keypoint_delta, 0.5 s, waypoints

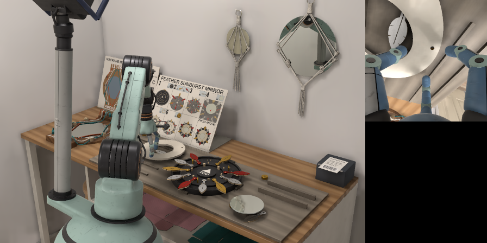R -165 893 1839, 3 100 -3, -64 -1 -77, 75, tips 0 -46 147, 40 23 146, -39 23 146. Base. Camera 950, -1 38 92, 100 2 0

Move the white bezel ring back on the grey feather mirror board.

R501520501503500503497499496t500500500i500500500m500500500 B500500500
